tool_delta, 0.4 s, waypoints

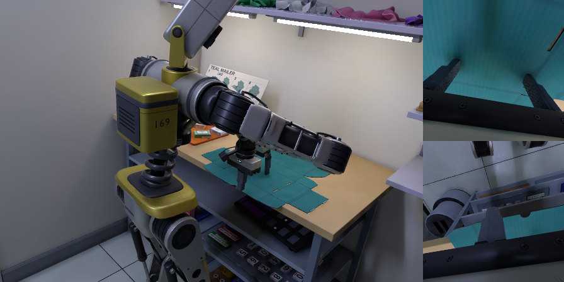R 148 617 1039, 0 100 0, -68 0 74, 0. L 228 644 1257, 13 98 12, -68 0 73, 109. Base. Camera 660, 3 40 92, 100 -8 0

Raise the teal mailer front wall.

R484489532500500499501 L504505515499500500501 B500500500
